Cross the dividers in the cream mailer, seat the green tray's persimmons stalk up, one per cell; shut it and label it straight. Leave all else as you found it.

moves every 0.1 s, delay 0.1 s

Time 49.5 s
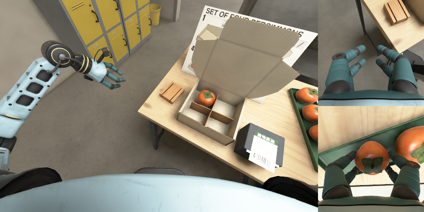C559 R666620291502600503552497585063t518463631i519543631m481538631r481467631e627567222 L460604347554579529546500411023t519520631i519481631m481480631r481520631e393583268

R499494499t500508499i500489499m500489499r500509498
R499488499m500491499
R499477499r500508499
R498465499m500493499
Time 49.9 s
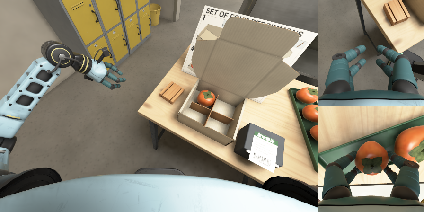C559 R666618291502600503552496585060t519464631i519541631m481535631r481468631e627567222 L460604347554579529546500411023t519520631i519481631m481480631r481520631e392583268

R494450500
R487441501
R470445504501500500500
R452456507502500499500
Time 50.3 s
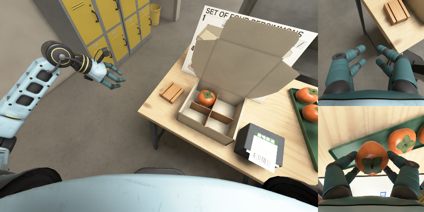C559 R662601291502600504552496585060t519465631i519541631m481535631r481469631e627566223 L460604347554579529546500411023t519520631i519481631m481480631r481520631e392583268

R438470509502500499500e498504495
R431479510502500499500
R428484510502500499500e500498497
R426486510502500499500e502493500
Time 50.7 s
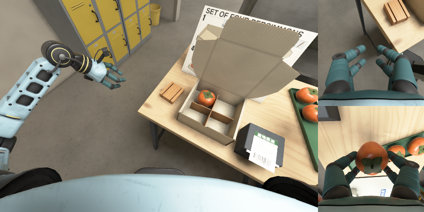C559 R645593294504600506552493585060t519465631i519541631m481535631r481469631e627567222 L460604347554579529546500411023t519520631i519481631m481480631r481520631e393583268

R426487510502500500500e504489505
R425487510502500500500e506486511
R426487510503500500500e507483517
R426487510
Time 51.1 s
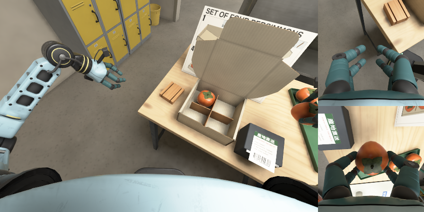C559 R621589298507599508552489585060t519465631i519541631m481535631r481469631e628565223 L460604347554579529546500411023t519520631i519481631m481480631r481520631e393583268

R426490513503499500500
R427494516
R431503524503500500500
R437512530
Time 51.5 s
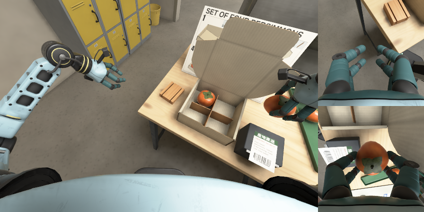C559 R598586303508599511551486585060t519465631i519541631m481535631r481469631e631555232 L460604347554579529546500411023t519520631i519481631m481480631r481520631e393583268

R444521538503500500500
R451527540
R462531535
R474532524503500501500
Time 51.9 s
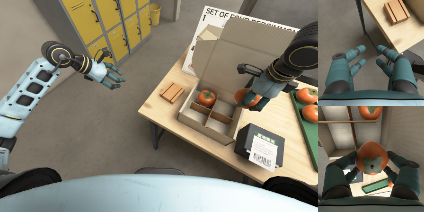C559 R580593315510599513551484584060t519465631i519541631m481535631r481469631e629537251 L460604347554579529546500411023t519520631i519481631m481480631r481520631e393583268

R486524513e490489520
hold
hold
hold
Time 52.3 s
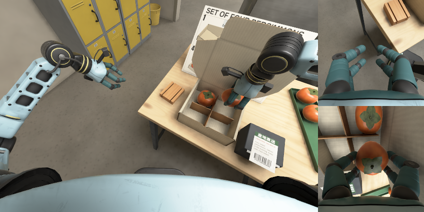C559 R575600320509598515552483584060t519465631i519541631m481535631r481469631e625531260 L460604347554579529546500411023t519520631i519481631m481480631r481520631e393583268

hold
R499509499
R499519499500499500500
R499527498e496496508
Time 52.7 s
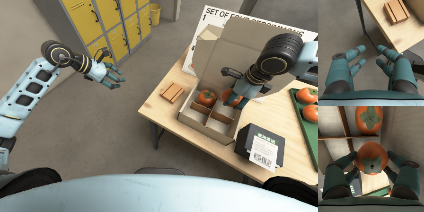C559 R575602320509598515552482584060t519465631i519541631m481535631r481469631e625531260 L460604347554579529546500411023t519520631i519481631m481480631r481520631e393583268

R499529498
R499526498e494494510
R499523498e494494510
R499519498e493493510
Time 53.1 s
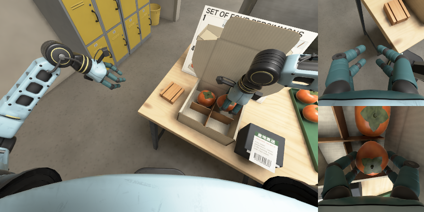C559 R575611320509598515551483584060t519465631i519541631m481535631r481469631e623530263 L460604347554579529546500411023t519520631i519481631m481480631r481520631e393583268

R499517498t500504500i500493500m500495500r500505500e496498508
R500511499t500501500i500498500m500498500r500502500e497500506
Rt500499500i500501500m500501500r500499500
Rt500498500i500502500m500502500r500498500
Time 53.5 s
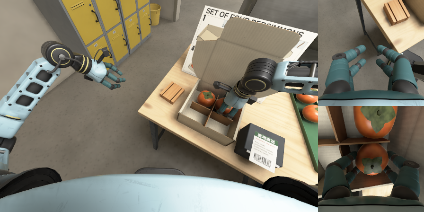C559 R575617320509599515551483584061t519464631i519542631m481536631r481468631e622529266 L460604347554579529546500411023t519520631i519481631m481480631r481520631e393583268

R499498498
R499487498
R499476499i500497500
R499465498t500499500i500495500r500495500
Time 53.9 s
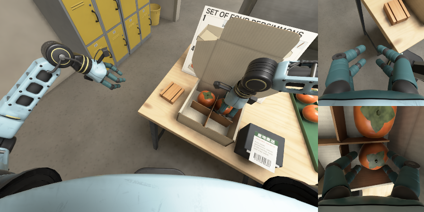C559 R575614320509598515551483584063t519463631i519542631m481537631r481467631e622529265 L460604347554579529546500411023t519520631i519481631m481480631r481520631e393583268

R499459494
R505456485
R513457476499500500500t500494500i500504500m500506500r500493500
R528469466
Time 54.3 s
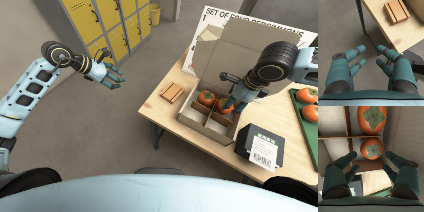C559 R575602318509598515551482584060t519462631i519538631m481537631r481463631e624527260 L460604347554579529546500411023t519520631i519481631m481480631r481520631e393583268

R541485459498500500500t500496500
R549498455498500501500e513603433
R552504456497500501500e496609437
R556506460e483587442
